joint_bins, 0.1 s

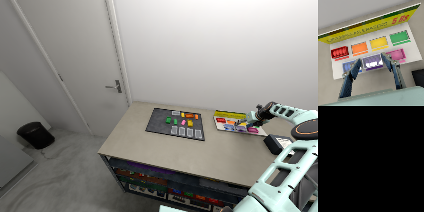R joints 51 63 34 60 -19 42 -28, 682 -376 60, 44 1 -90, 0 -100 -1, 76. Torso joints 366. Base. Camera 6 151 667, 79 15 -60, 18 -98 0

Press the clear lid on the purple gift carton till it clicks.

127 128 128 127 128 129 128 140 128 128 128 128
